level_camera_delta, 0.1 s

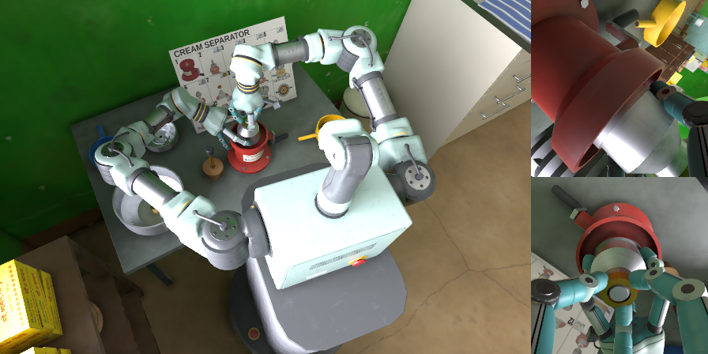R -27 856 667, -1 100 0, -77 0 -64, 27, tips 0 -21 145, 18 8 145, -17 16 146. L -34 933 670, 86 49 -13, 37 -42 83, 115, tips 0 43 153, 97 -56 128, -33 -25 148. Base. Camera 1055, 3 88 48, 100 -3 0

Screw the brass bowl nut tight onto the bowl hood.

R500500501500498500485t501530481i462493474m527460468 L500500500500500500485t500476495i501499499m518518495 B500500500
